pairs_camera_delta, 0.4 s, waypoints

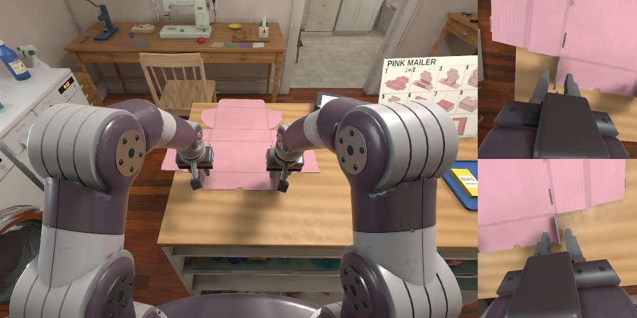R 123 44 723, 0 42 91, 100 1 -1, 32. L -119 37 730, 1 41 91, 100 1 -1, 32. Base. Head 0 47. Camera 1482, 0 -68 -73

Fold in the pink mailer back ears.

R: position x=+0 y=-7 z=-9 rotation rx=+0.1 ry=+0.3 rz=-0.2 grip=+12 | L: position x=-1 y=-5 z=-9 rotation rx=-0.4 ry=-0.6 rz=+0.1 grip=+12 | base forward=+0 left=+0 turn_left=+0.0 | head pan=+0.1 tilt=+0.0
